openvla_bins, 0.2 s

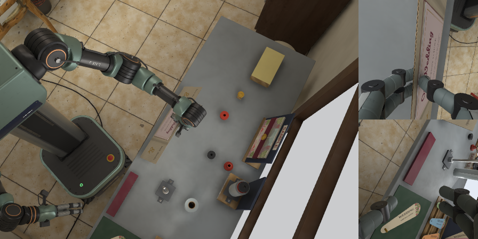R -408 350 1198, 65 12 75, 74 -32 -59, 56, tips 0 -37 146, 12 36 147, -12 36 147. L 0 12 1375, -24 12 96, -84 -53 -14, 0, tips 0 9 145, 12 -6 147, -12 -8 147. Base. Camera 2189, 1 -28 -96

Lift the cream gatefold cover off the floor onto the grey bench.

128 128 128 128 128 128 115 128 128 128 128 128 128 128 128 128 133 132 132 128 128 128 0 128 128 128 128 128 128 128 128 128 128 128 128
